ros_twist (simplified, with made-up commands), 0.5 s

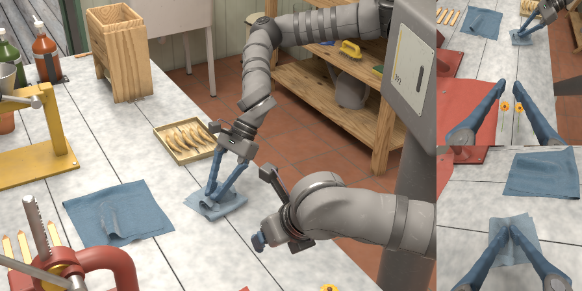R 576 41 891, 49 37 -79, 61 -80 0, 2. L 501 349 1020, 21 -58 -79, -94 -34 0, 18. Camera 640 1046 1701, -7 -83 -55, -99 10 -3

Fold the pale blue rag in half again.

right_twist: {linear: {x: 0.000, y: 0.000, z: 0.021}, angular: {x: 0.00, y: 0.00, z: 0.00}}
right_gripper: {position: 0.018}
left_twist: {linear: {x: 0.000, y: 0.000, z: 0.000}, angular: {x: 0.00, y: 0.00, z: 0.00}}
left_gripper: {position: 0.018}
